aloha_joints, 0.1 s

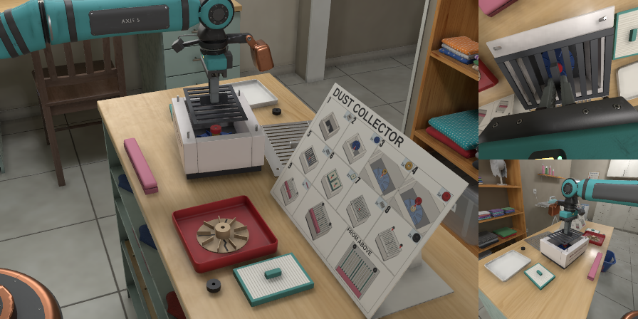R joints 26 12 79 0 89 7, 706 -311 164, 0 1 -100, 55 84 1, 11. Camera -144 -1240 775, 60 59 -54, 70 -71 1
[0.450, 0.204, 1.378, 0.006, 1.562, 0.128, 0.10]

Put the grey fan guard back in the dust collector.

[0.456, 0.207, 1.414, 0.002, 1.520, 0.120, 0.00]
